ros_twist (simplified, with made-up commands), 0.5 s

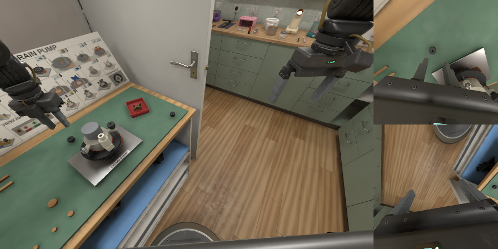R 424 -318 1125, 0 0 -100, 0 100 0, 110. L 501 443 978, -1 0 -100, 16 -99 0, 38. Camera 129 -5 1360, 67 -4 -74, -6 -100 0

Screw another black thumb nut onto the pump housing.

right_twist: {linear: {x: 0.000, y: 0.000, z: 0.000}, angular: {x: 0.00, y: 0.00, z: 0.00}}
right_gripper: {position: 0.110}
left_twist: {linear: {x: 0.002, y: 0.020, z: -0.113}, angular: {x: -0.01, y: -0.01, z: 0.54}}
left_gripper: {position: 0.038}
